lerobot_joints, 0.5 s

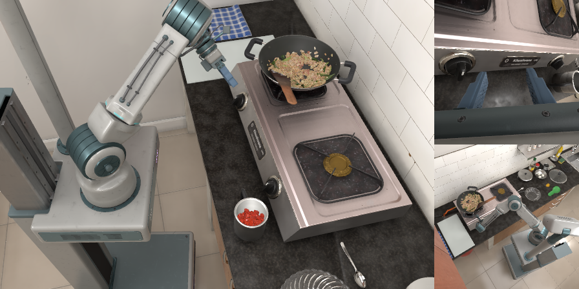R joints -37 49 41 101 -74 87 -88, 408 380 190, 60 -45 -67, 11 -78 62, 54. Torso joints 594. Base. Camera 353 -588 1100, 0 61 -79, 100 -1 -1
{"j1.pos": -36.5, "j2.pos": 48.7, "j3.pos": 41.5, "j4.pos": 100.5, "j5.pos": -74.1, "j6.pos": 86.6, "j7.pos": -87.6, "grip.pos": 49, "t1.pos": 594.3, "forward.pos": 0.0, "left.pos": 0.0, "turn_left.pos": 0.0}

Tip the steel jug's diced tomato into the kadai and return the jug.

{"j1.pos": -34.1, "j2.pos": 47.0, "j3.pos": 33.8, "j4.pos": 113.2, "j5.pos": -71.3, "j6.pos": 87.7, "j7.pos": -51.8, "grip.pos": 49, "t1.pos": 593.5, "forward.pos": 0.0, "left.pos": 0.0, "turn_left.pos": 0.0}
